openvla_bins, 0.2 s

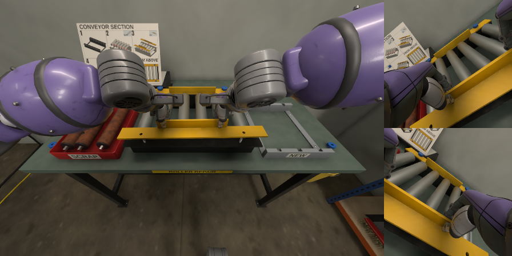R 90 -17 417, 0 68 73, 0 -73 68, 0, tips 15 39 123, 24 53 125, 6 53 125, -10 42 56. L -91 -16 415, 0 68 73, 0 73 -68, 0, tips 15 -39 124, 24 -53 125, 7 -53 125, -10 -42 56. Base. Head 0 47. Camera 447, 0 -68 -73

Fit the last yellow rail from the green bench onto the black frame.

128 128 128 128 128 128 0 128 128 128 128 128 128 128 128 128 128 128 128 128 128 128 128 128 128 0 128 128 128 128 128 128 128 128 128 128 128 128 123 128 128 128 128
